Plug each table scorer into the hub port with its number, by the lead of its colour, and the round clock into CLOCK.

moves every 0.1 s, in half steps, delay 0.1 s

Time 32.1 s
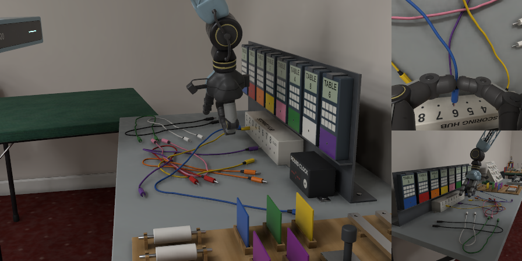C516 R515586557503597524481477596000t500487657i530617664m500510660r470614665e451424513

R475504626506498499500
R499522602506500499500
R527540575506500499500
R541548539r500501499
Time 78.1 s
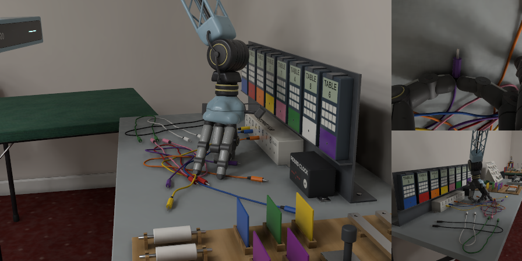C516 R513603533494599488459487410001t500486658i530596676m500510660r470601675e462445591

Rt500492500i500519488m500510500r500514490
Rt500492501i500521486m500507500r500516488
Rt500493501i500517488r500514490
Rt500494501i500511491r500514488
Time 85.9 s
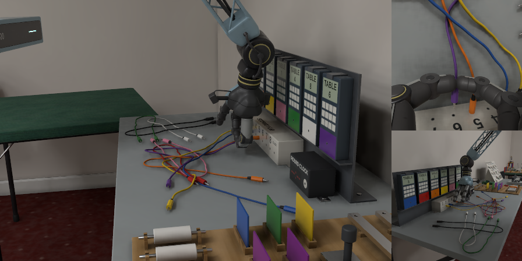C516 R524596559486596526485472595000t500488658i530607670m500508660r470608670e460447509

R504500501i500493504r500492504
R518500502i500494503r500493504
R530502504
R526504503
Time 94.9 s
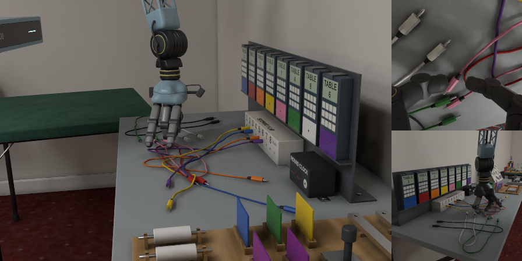C516 R476600582499600495477495403024t500476658i530625657m500523660r470625657e442422611

R496526499
R498516500
Rt500499501
Rm500501502
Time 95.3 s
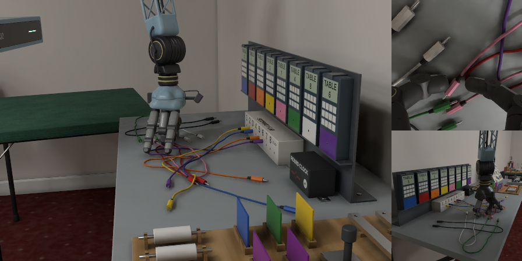C516 R475603582499600495477495403023t500476657i530625657m500522658r470625657e445425609

Rm500501503
Rt500501501m500502502
R500506500t500504501
hold
R500504500t500504501
Rt500503501
Rt500503501
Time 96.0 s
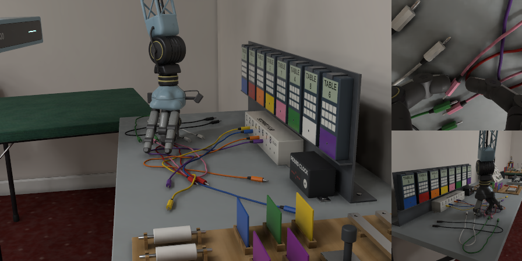C516 R475603582499600495477495403020t500479657i530625657m500523658r470625657e445425609

hold
Rt500502501
Rt500502501
Rt500503501
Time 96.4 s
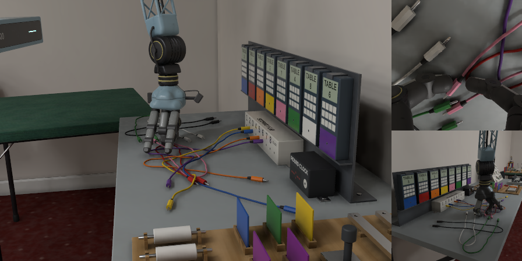C516 R475603582499600495477495403017t500482657i530625657m500523658r470625657e445425609

hold
R500504500t500502500
R500500500t500502500
R500494500498500502500t500502500
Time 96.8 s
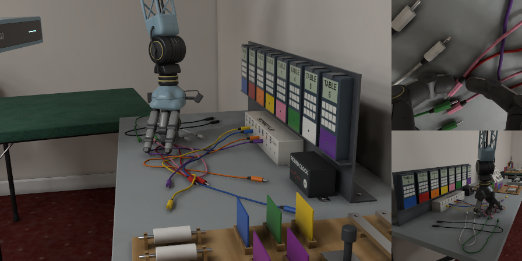C516 R475603582499600495477495403014t500485658i530625657m500523658r470625657e445425609

R500486500496500501500t500502500
R502472502494500501500t500503500
R502464500491502502500
R502466500491500504500t500503500
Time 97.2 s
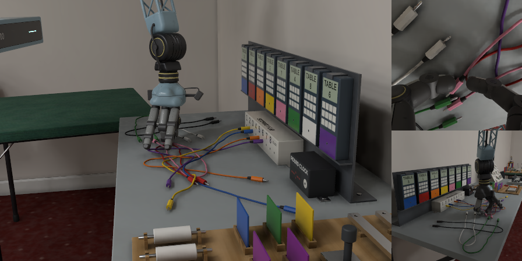C516 R475600582499600492477492403014t500487658i530625657m500524660r470625657e441424614

R504474501491500502500
R504484499494500501500t500502500
Rt500499499m500497499
Rt500504496i500495504m500487494r500495504
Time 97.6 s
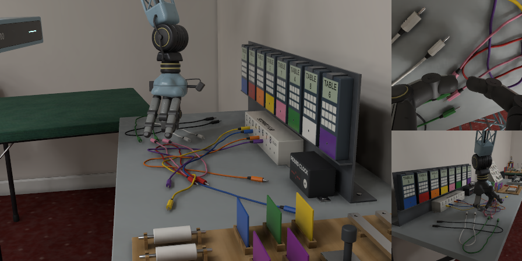C516 R476594582497599487477486404011t500490658i530625657m500524660r470625657e433424624

Rt500501500i500501500m500497500r500500499
Ri500501499m500497501r500501499
Rt500500502m500499503
Rm500497501
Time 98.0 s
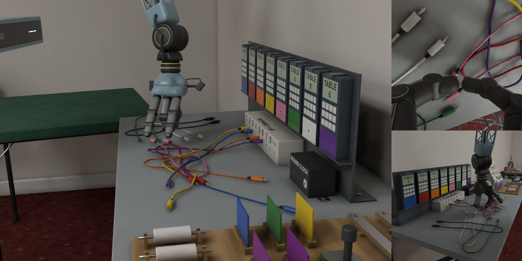C516 R476594582497599486477486404004t500491657i530624658m500518659r470623658e433424625

Rm500496501
Rt500491500m500499500
Rt500488500m500504500
Rt500487500m500506500
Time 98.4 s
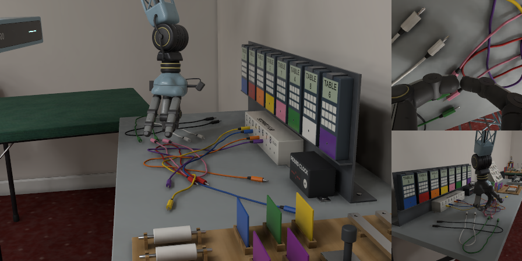C516 R476594582497599486477486404001t500490658i530624657m500515660r470625657e433424625

hold
hold
hold
hold
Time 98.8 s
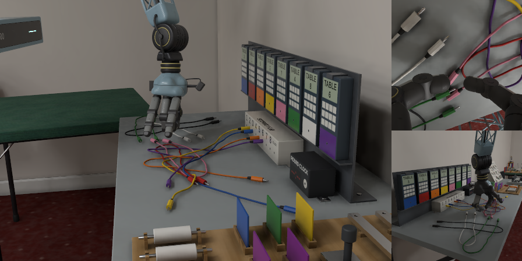C516 R476594582497599486477486404019t500478657i530624657m500520660r470625657e433424625

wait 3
R501482496500504500500t500502501m500499500
R504470491502512500500t500503499i500498502m500497498r500498502
R515480477504534499500t500502500i500501500m500498500r500500501e506498493
R526504463507558497500t500502499i500500501m500498499e528520483
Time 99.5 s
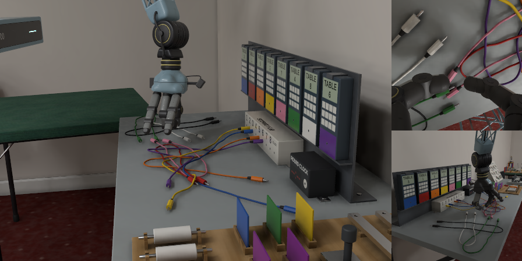C516 R476591581497599487473486405018t500478658i530624657m500520660r470625657e432422625

R535520452509574496500t500503499i500496504m500496498r500496503e543530472
R533522452509574496500t500500501i500499500m500500501r500499500e546532465
R527518461505558495500t500499501i500501499m500501501r500503497e535522469
R517512477503536497500r500505496e523512478
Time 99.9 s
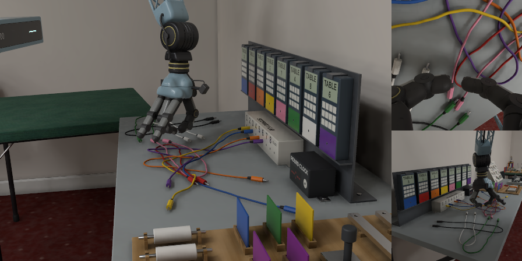C516 R482594572495600494432492427013t500481657i530622659m500517659r470619662e439428620

R506506489502518498500e510504490
Rr500504496
R500500500r500502498
hold
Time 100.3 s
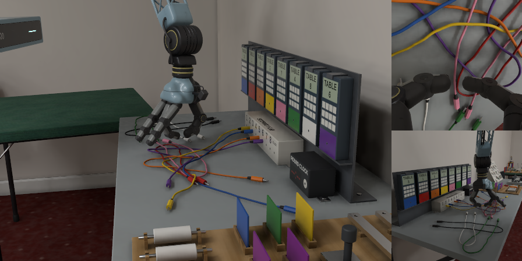C516 R485595569495600497420494440016t500479658i530625657m500518660r470623658e442430617

R497500503
R489502514500494500500
R475506530500490500500
R459512549498486498500
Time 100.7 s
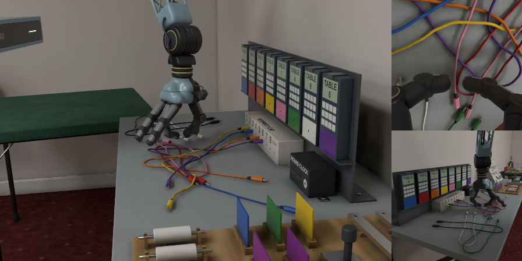C516 R484595570495600497421495439016t500479658i530625657m500518660r470625657e442429617

R451516555498484498500
R462522545500486500500
R479528524500492500500
R492530509
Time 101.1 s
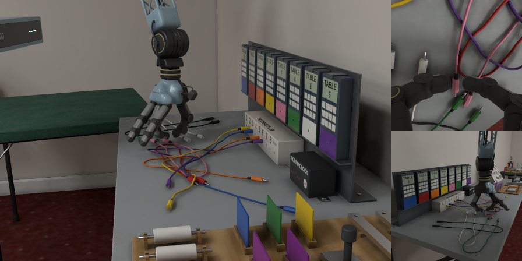C516 R475599581497600496428495431016t500479658i530625657m500518660r470625657e438427621

R498526502
R500516500
hold
hold
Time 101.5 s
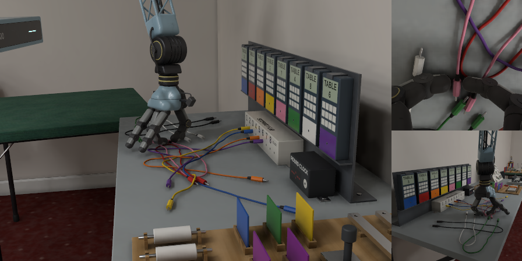C516 R474603581497600496429495430016t500479657i530624657m500518659r470625657e440430621

R500506500t500501501
R500504500t500504501m500501502
hold
Rt500504500m500501501
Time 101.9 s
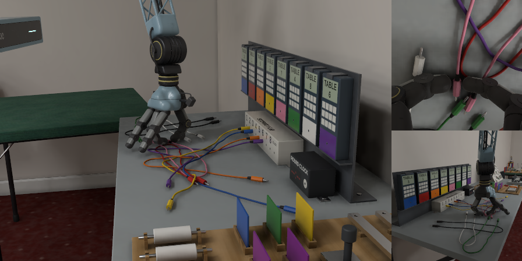C516 R474603581497600496429495430015t500480657i530624657m500518659r470625657e440430621

Rt500503500
Rt500503500
R500502500t500503501
R500498500t500503501m500502502
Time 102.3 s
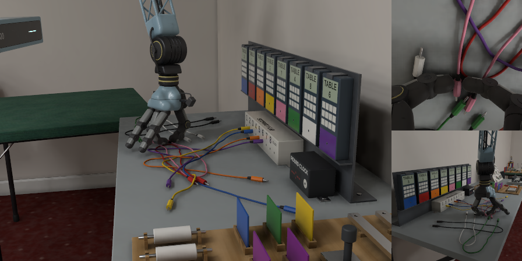C516 R474603581497600496429495430011t500485657i530624657m500519658r470625657e440430621

R500492500500500502500t500503501
R500484500497500503500t500503500
R502472500495500505500t500504500e472500537
R502464498494500507500t500504500e467498542
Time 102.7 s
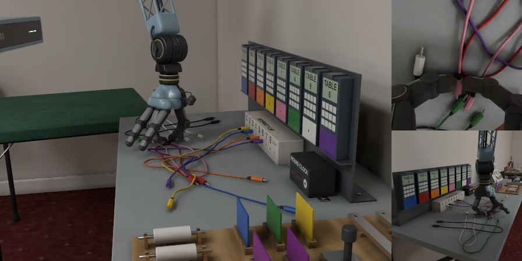C516 R474602582496600495429493430009t500488658i530624657m500520660r470625657e439430622

R502466498494500507500
R505474497492500507500t500499500m500499500
R503486497t500503497i500498502m500491496r500497502
Rt500500499i500501500m500498500r500500499
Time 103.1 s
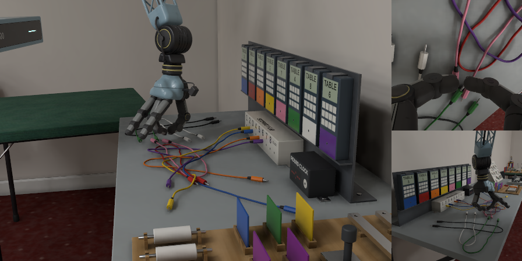C516 R475595581491599491429487431006t500491658i530624657m500520660r470625657e433430630

Rm500497500r500501499
R500500500t500499501m500497502
R500502502
R500514500503498497500t500500501m500495500
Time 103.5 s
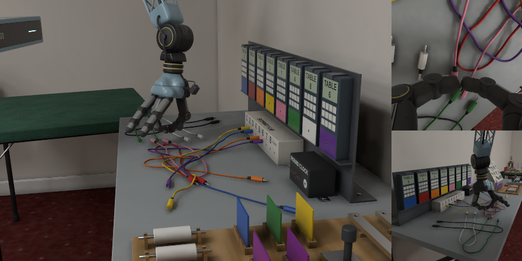C516 R475594581490599490429486431001t500491657i530624657m500515660r470625656e432430631

R500528498505500495500m500495500
R498534498508500493500m500495499
R498532500508500493500t500501499m500497498
R498518498t500502499i500498502m500497498r500494505
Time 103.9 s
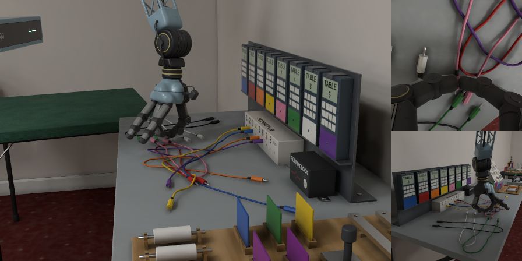C516 R475599581493600493429490430000t500491658i530624658m500511661r470625656e436430626

R500508498t500505498i500496503m500492496r500493506
Rt500511494i500495504m500481489r500493506
Ri500494505r500492506
Ri500494505r500493505
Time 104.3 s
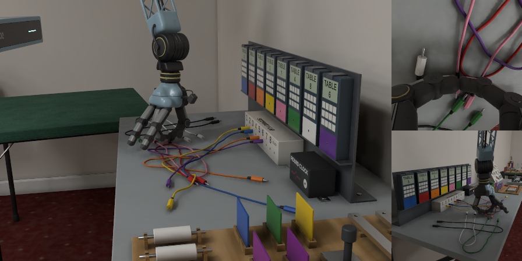C516 R475601581495600495429493430000t500493656i530620661m500510659r470619662e438430623

Rt500503497i500497502m500488494r500498501
Rt500493501i500504497m500501499r500506495
Rt500485502i500509492m500509501r500510492
Rt500486502m500511502
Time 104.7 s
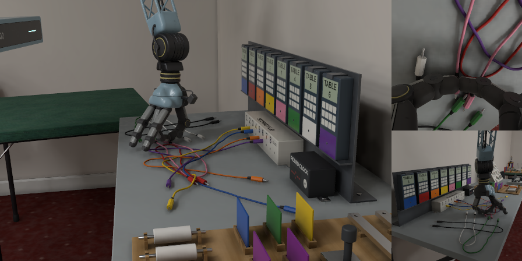C516 R475601581495600495429493430000t500491655i530617664m500510658r470615664e438430623

Rt500487503r500505496
Ri500505496r500503498
Rt500497501
hold
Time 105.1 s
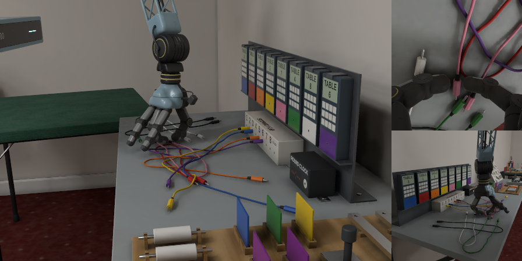C516 R475602581495600495429493430019t500478657i530621660m500520660r470624657e439430623

Ri500501499
hold
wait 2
R500486500500494500500t500498500m500502500
R500474498500484500500
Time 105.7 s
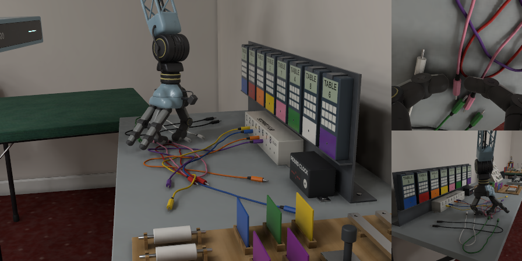C516 R475602581495600495429493430020t500477658i530625657m500520660r470625657e439430623

R499474496500460500500
R499484494500436500500
R502490492500420500500e512468455
R502492492500416500500e516468446
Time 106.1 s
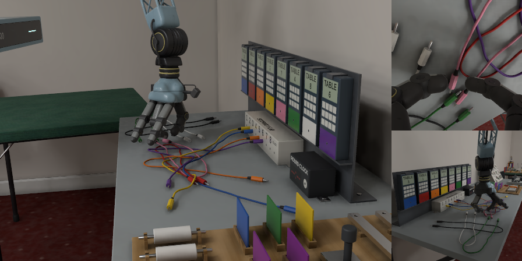C516 R475597580497600494451493413024t500475658i530625657m500522660r470625657e438424619

R502494492500414500500e520468435
R502496492502414500500e524470425
R502498492502414500500e526472418
R500500492500414500500e527476414
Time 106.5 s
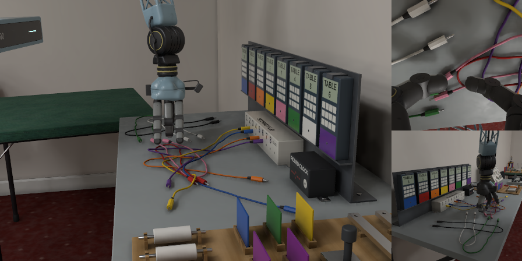C516 R475596579501600493511493401024t500475658i530625657m500522660r470625657e442418606

R500498492500414498500e524480415
R502498490502416500500e523484419
R502498490502416500500e520490425
R502500490502414500500e517492430
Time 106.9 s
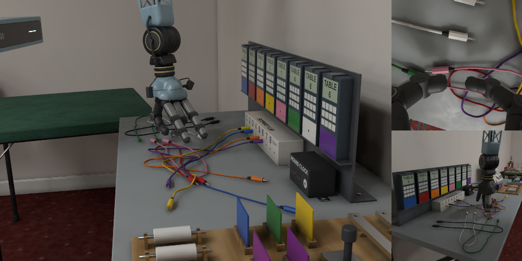C516 R476596577505600495567493426024t500475658i530625657m500522660r470625657e447414590

R500498492500414500500e513494437
R500498492500414500500e512496443
R502500492500410500500
R502500488500412500500
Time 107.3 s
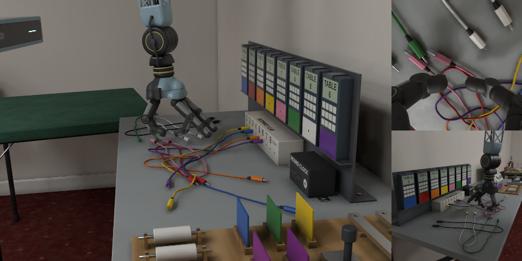C516 R476596576506600498597493478024t500475658i530625657m500522660r470625657e450412578

R502500490500416500500
R502498492500416500500
R502500490500416502500
R502500490500414502500
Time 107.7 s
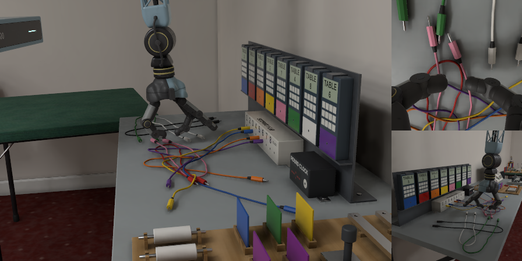C516 R476596574506600502591494541024t500475658i530625657m500522660r470625657e451412569

R502500490500414500500
R502498492502416500500
R502498492500416500500
R502500490500416500500
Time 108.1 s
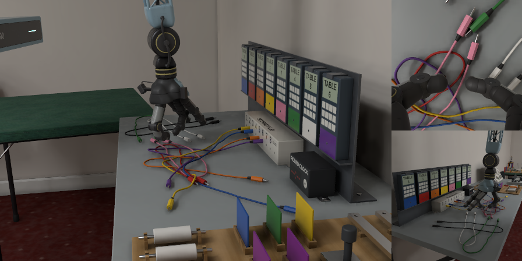C516 R477595572503600505550494587024t500475658i530625657m500522660r470625657e452413560

R502500492500416500500
R504498493500416500500
R504498493500414500500
R502500492500414500500
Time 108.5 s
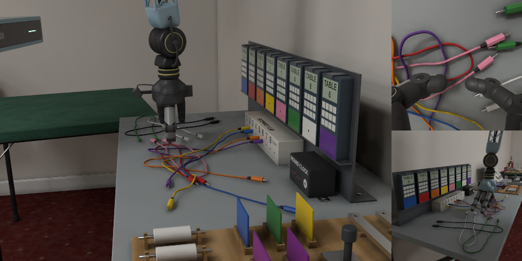C516 R477595571499600506490494599024t500475658i530625657m500522660r470625657e453414552

R502500492500416500500
R502498492500416500500
R502498492500416500500
R502500492500416500500e502510464
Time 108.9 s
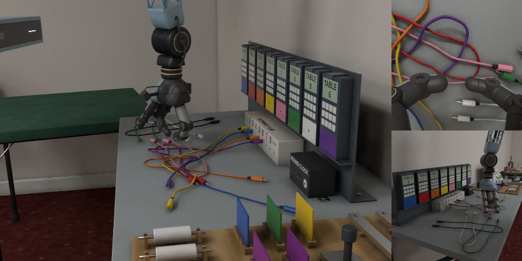C516 R477595569496600504433494574024t500475658i530625657m500522660r470625657e454416542

R502500492500416500500e501512467
R503500495500416500500e502512464
R501500494500422500500
R501500494500432498500
